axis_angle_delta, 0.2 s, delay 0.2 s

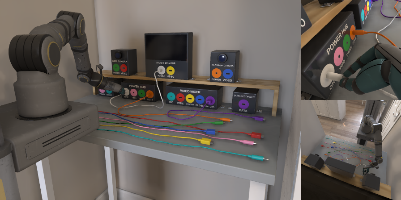R 638 138 45, 80 10 -59, 1 -99 -16, 0, tips 13 32 104, 14 48 106, 6 37 55. Base. Camera -395 -588 363, 84 46 -28, 47 -88 -3

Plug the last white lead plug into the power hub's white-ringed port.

position: -1.4 0.0 1.7; gripper: 0.3; thumb: 0.0 -0.4 0.0; index: 0.0 0.4 0.0; middle: 0.0 0.0 0.1
base: 0.0 0.0 0.0
